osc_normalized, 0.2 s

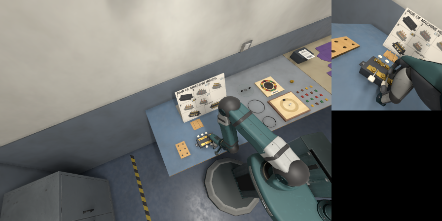R 229 -296 43, 21 1 -98, 19 -98 3, 25, tips 17 20 106, 16 74 108, 7 45 63. Base. Camera 475 7 1205, 3 -50 -87, -97 18 -13

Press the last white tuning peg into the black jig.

[0.001, 0.001, -0.025, 0.005, -0.012, -0.014, 0.81, 0.000, 0.000, 0.000, 0.000, 0.000, 0.000, 0.000, 0.000, 0.000, 0.000, 0.000, 0.000]
